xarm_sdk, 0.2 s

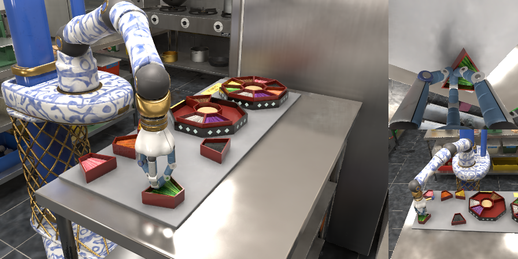R 606 -284 52, -1 0 -100, 100 -8 -1, 0, tips 0 -9 146, 5 4 146, -5 4 146. Base. Camera 1044 -851 549, -45 77 -45, 86 51 0
arm.set_servo_cartesian([606.1, -284.0, 51.9, -179.6, 0.2, 85.2])
arm.set_gripper_position(0)
arm.move_thumb(0.0, -8.6, 146.0)
arm.move_index(5.4, 4.1, 145.7)
arm.move_middle(-4.7, 4.0, 145.9)
base.move(0.0, 0.0, 0.0)

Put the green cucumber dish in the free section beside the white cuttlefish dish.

arm.set_servo_cartesian([606.1, -283.9, 52.2, -179.6, 0.2, 85.2])
arm.set_gripper_position(253)
arm.move_thumb(0.0, 20.7, 123.6)
arm.move_index(-28.4, -16.4, 110.4)
arm.move_middle(29.8, -17.5, 109.5)
base.move(0.0, 0.1, 0.0)
